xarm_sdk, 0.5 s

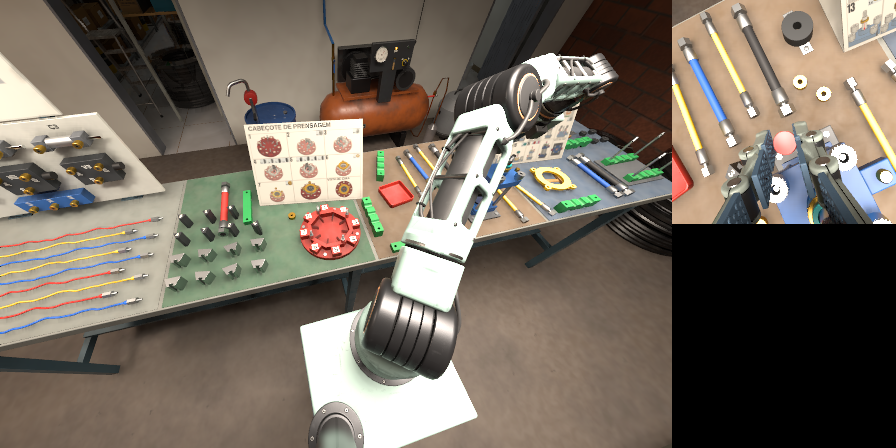R 481 -575 234, 40 -8 -91, -22 -97 -1, 20. Base. Camera -10 116 704, 56 -15 -82, -26 -97 0
arm.set_servo_cartesian([480.9, -574.6, 233.6, -179.4, -24.3, -13.2])
arm.set_gripper_position(126)
base.move(0.0, 0.0, 0.0)

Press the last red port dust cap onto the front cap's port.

arm.set_servo_cartesian([428.9, -651.8, 233.8, -179.7, -25.0, -31.0])
arm.set_gripper_position(59)
base.move(0.0, 0.1, 0.0)
